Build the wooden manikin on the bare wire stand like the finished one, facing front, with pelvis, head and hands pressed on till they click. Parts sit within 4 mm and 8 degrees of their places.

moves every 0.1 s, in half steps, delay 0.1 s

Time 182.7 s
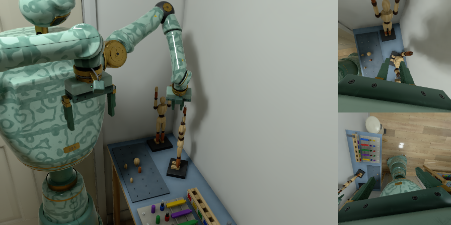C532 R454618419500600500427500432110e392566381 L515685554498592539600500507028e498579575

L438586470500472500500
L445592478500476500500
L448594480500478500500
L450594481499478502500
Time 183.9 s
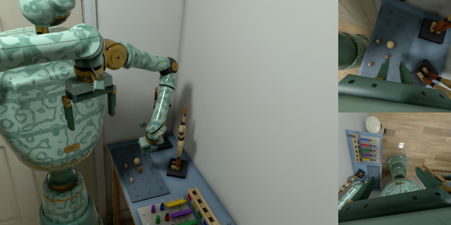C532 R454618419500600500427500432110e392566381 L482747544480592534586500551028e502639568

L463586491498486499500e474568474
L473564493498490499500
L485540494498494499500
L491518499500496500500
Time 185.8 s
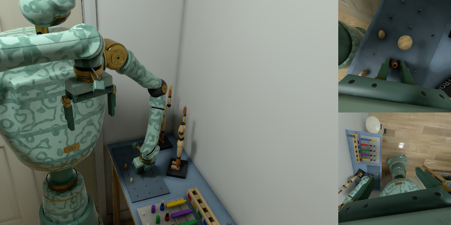C532 R454618419500600500427500432110e392566381 L477772544477592532581500558028e494658560

L500500500500500500472
hold
hold
L500502500
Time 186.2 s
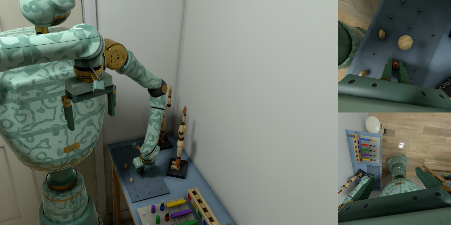C532 R454618419500600500427500432110e392566381 L477772544477592532581500558015e494658559

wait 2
L500488500
L501470498
L510442497500506500500
L519418494500512500500
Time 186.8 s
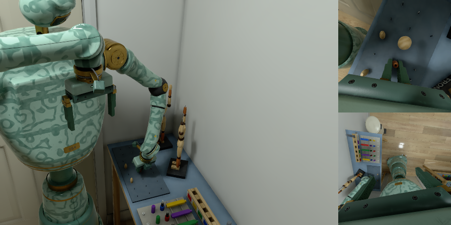C532 R454618419500600500427500432110e392566381 L477768543478592532582500558014e496653562

L533404489500516500500
L539402486502520501500
L545400485502522501500
L546402486502522501500
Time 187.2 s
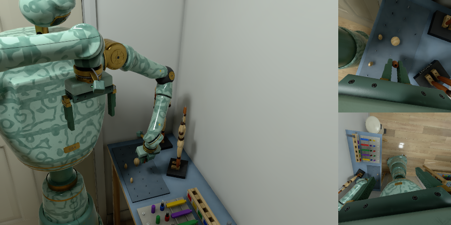C532 R454618419500600500427500432110e392566381 L485748541482592534588500547014e504639566

L549404490500524500500
L551404494500526500500
L554402497500526500500
L554404497502524501500
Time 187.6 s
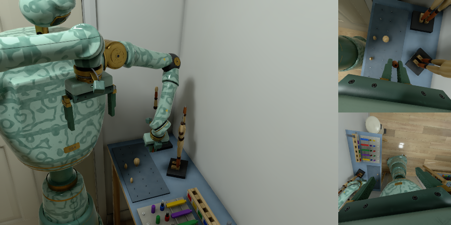C532 R454618419500600500427500432110e392566381 L495727538488592537595500531014e508623569

L554406499503524500500
L556406501501526498500
L558404505500526500500
L557406506502526501500
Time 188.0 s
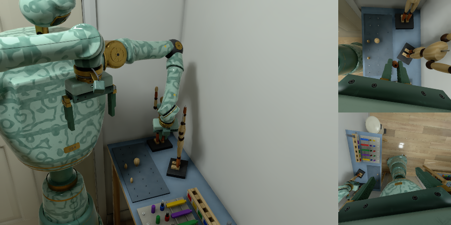C532 R454618419499600500427500432110e392566381 L507707538495592538599500513014e507608573

L559406507502526501500
L561406507501526498500
L557412506501524498500
L551420507500522500500e475456514
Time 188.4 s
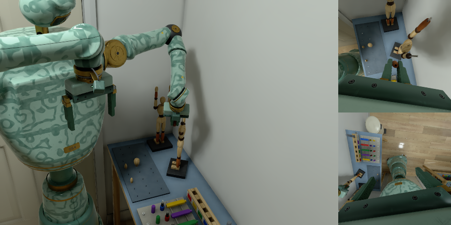C532 R454618419499600500427500432110e392566381 L520688539503592539600499494014e503594575

L539440508502516501500
L525460506500510500500
L513482502500506500500
L504494501
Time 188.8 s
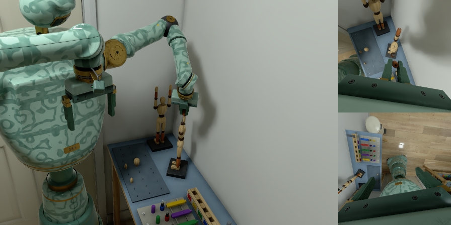C532 R454618419500600500427500432110e392567382 L527676540506592538599500484014e500589577

hold
hold
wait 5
L497502515
L493504527
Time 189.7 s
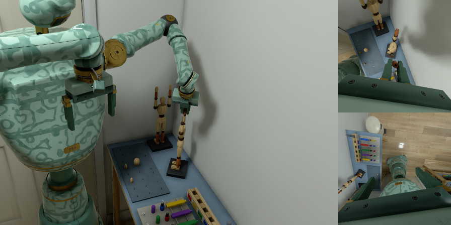C532 R454618419500600500427500432110e392567382 L527676540506592538599500483014e500589577

L493504527
L495504521
L496508509
L498512503
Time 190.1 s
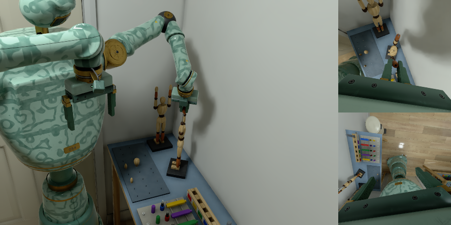C532 R454618420500600500427500432110e392567382 L526677545506592538599500483014e498586578

L500514500
L500514500
L500510500
hold
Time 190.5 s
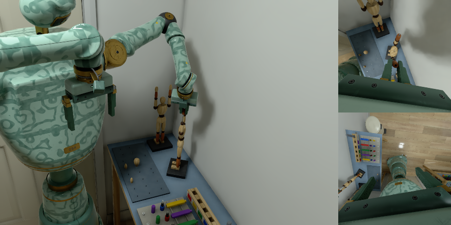C532 R454618419500600500427500432110e392567382 L526680545506592539599500483014e499588578

hold
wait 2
L497508500
L497522500
L500536500
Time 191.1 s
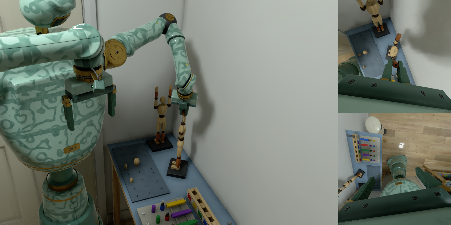C532 R454618419500600500427500432110e392567382 L526682545506592539599500483014e500589578

L500546500
L498540499
L498526499500500500510
L500510500500500500506
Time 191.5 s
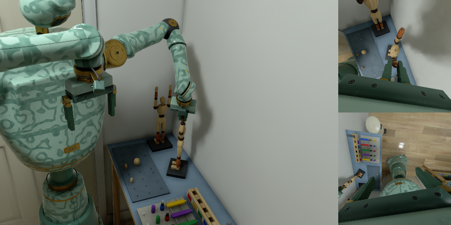C532 R454618419500600500427500432110e392567382 L526690545506592539599500483019e502594576

hold
hold
hold
hold
L498488499
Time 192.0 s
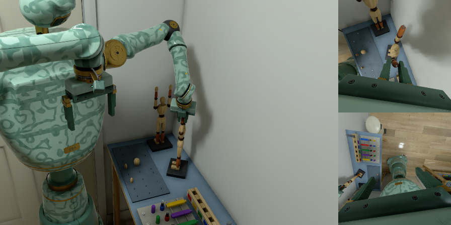C532 R454618419500600500427500432110e392567382 L526691545506592539599500483020e503594576

L498476496
L495472479
L489480460501500498524
L477504447501504498500
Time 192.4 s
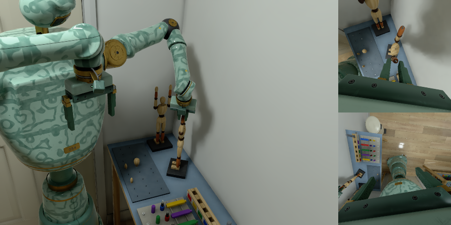C532 R454618420500600500427500432110e392567382 L525687541507592539599500483032e503594576

L464528440503508500500
L453556452506512499500
L449576471507514497500
L444586489507518497500
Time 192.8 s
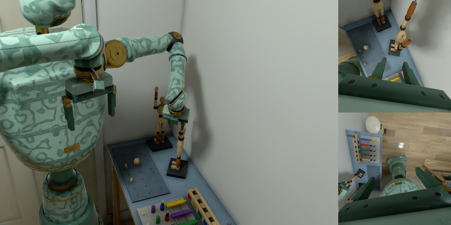C532 R454618419500600500427500432110e392567382 L516698531510590542597500476044e509611571

L444586502507520497500
L443584511507520497500
L442584515508522496500
L445580522508524496500e484570484
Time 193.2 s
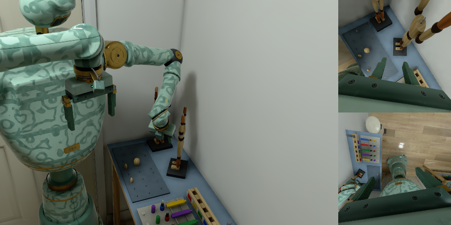C532 R454618419500600500427500432110e392567382 L504716533519588544592500461044e508628568

L443580528511524495500
L444576534509524494500
L442576537509526494500
L443574538509528494500
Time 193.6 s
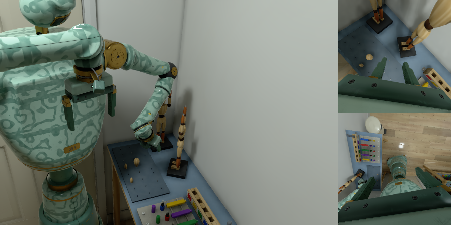C532 R454618419500600500427500432110e392567381 L492733540531583546583500445044e502643566

L442574540509528494500
L444570544509528491500
L446568545509528491500
L446566545509526491500
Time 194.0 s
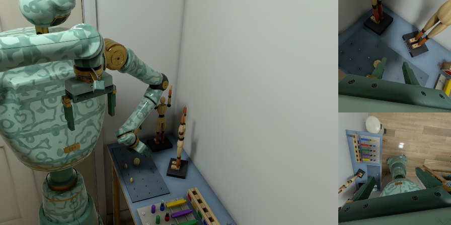C532 R454618419500600500427500432110e392567381 L480748550545578544570500428044e492656564

L451558541506524492500
L464542531503518495500
L477526518502512497500
L490512507e494510491
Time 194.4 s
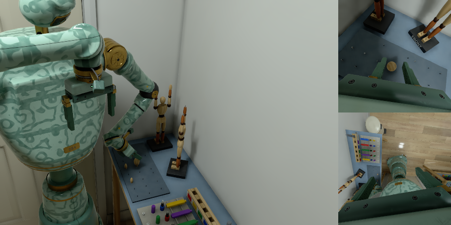C532 R454618420500600500427500432110e392567381 L472758556554574539559500419044e483664563

hold
hold
hold
hold
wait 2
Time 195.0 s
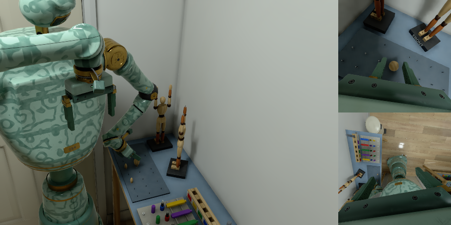C532 R454618420500600500427500432110e392567381 L472758557554574539558500419044e483664562

L501510498
L501522498
L500534497
L500540497
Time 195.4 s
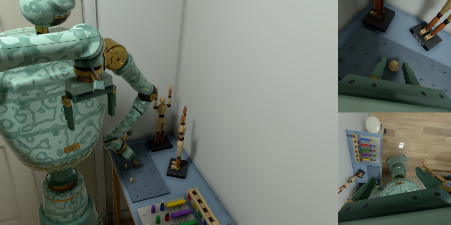C532 R454618419500600500427500432110e392567381 L472763556554574539558500419044e482666560

L500534497
L500522497
L498512499
hold
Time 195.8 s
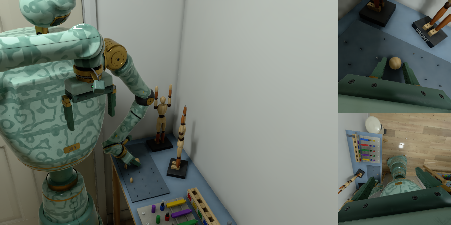C532 R454618419500600500427500432110e392567381 L472768556555574539558500419044e479669557

hold
L500498500500500500460
L500498500500500500460
L500500500500500500470
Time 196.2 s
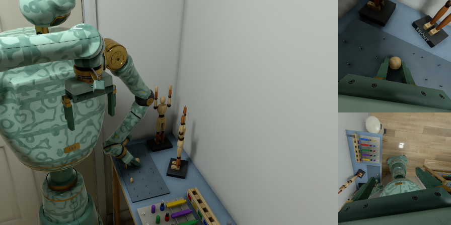C532 R454618419500600500427500432110e392567381 L472768556554574539558500419029e479669557

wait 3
L500486500
L500468500
L502442504500502500500
L506420502500506500500
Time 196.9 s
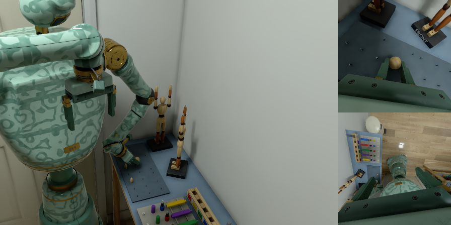C532 R454618419500600500427500432110e392567381 L472764556554575539558500419029e482666561

L520414502501518498500
L537418504501530498500e544444529
L544428504501536498500
L547436504500538497500
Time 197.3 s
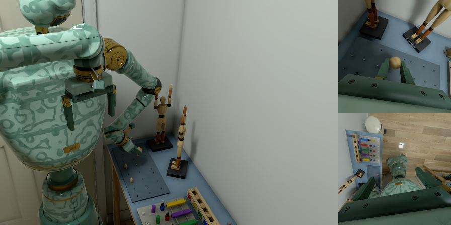C532 R454618420500600500427500432110e392566381 L477746556559575530545500411029e491654567

L547436504500540497500
L548434502501538498500
L550432502500538500500
L555426502500538500500
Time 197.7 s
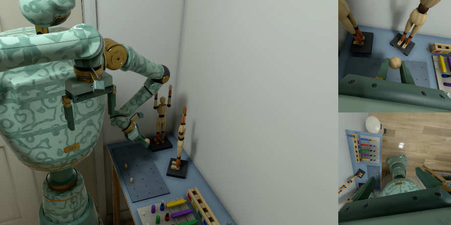C532 R454618420500600500427500432110e392566381 L487733557566574513519500402029e499638572

L558420502498538499500
L559414503500536497500
L560412501500530497500
L563412501500522500500
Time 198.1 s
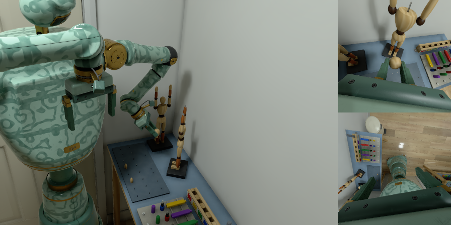C532 R454618420500600500427500432110e392566381 L500715557567574495492500400029e503613577

L566414498500514500500
L568418497
L580426495498502499500
L588442494
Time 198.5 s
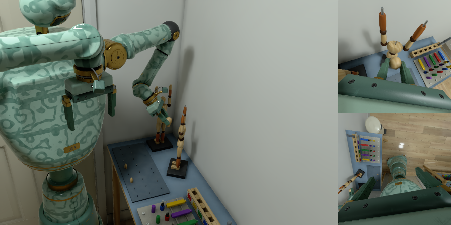C532 R454618419500600500427500432110e392566381 L514698557566575490484501401029e501587576

L590466491
L589484489
L570498491
L543504494
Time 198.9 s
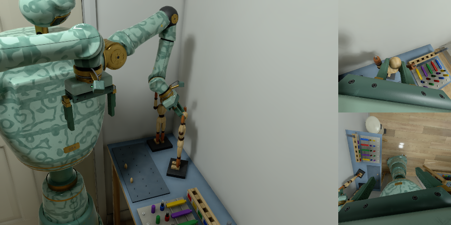C532 R454618419500600500427500432110e392566381 L533691554566574489484500401029e500579573

L520504497
hold
hold
hold
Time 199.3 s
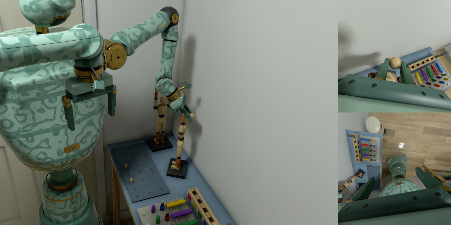C532 R454618419500600500427500432110e392566381 L537692554566574489484500401029e500580573

hold
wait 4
L486500502
L474500506
L465502507
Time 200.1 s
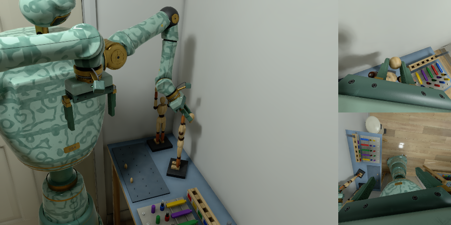C532 R454618419500600500427500432110e392566381 L535692554566574489484500401029e500580574

L463502508
L469504505
L480506503
L492508501
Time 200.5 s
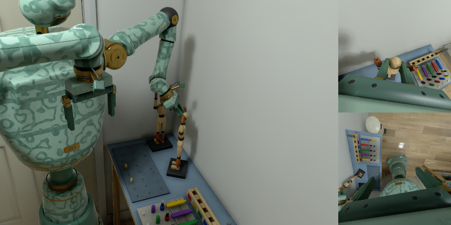C532 R454618419500600500427500432110e392566381 L529693555566574489484500401029e500582574

L497510500
L499514502
L500516500
hold
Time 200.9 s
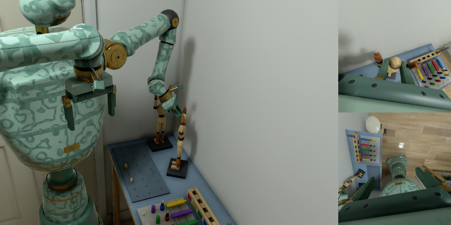C532 R454618419500600500427500432110e392566381 L528696556566574489484500401029e501585575

L500502500
hold
hold
L498508499
L498516499
